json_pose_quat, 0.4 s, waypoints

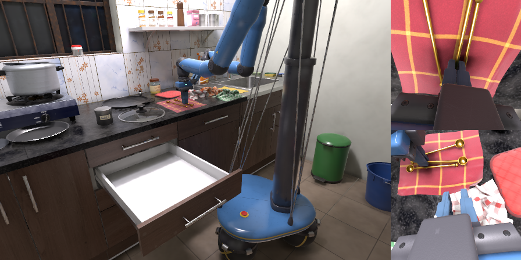R 470 -306 912, 38 56 -73, 83 -56 0, 19. L 479 -129 824, 0 1 -100, -69 -73 0, 5. Base. Camera 61 1174 1182, 25 -90 -37, -97 -25 -4
{"right": {"position": [0.470, -0.306, 0.912], "rotation": [0.171, -0.823, -0.436, -0.322], "gripper": 0.019}, "left": {"position": [0.479, -0.129, 0.824], "rotation": [0.003, -0.929, 0.370, 0.001], "gripper": 0.005}, "base": [0.000, 0.000, 0.000]}

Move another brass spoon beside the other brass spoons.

{"left": {"position": [0.479, -0.129, 0.823], "rotation": [-0.001, -0.929, 0.370, -0.001], "gripper": 0.020}}
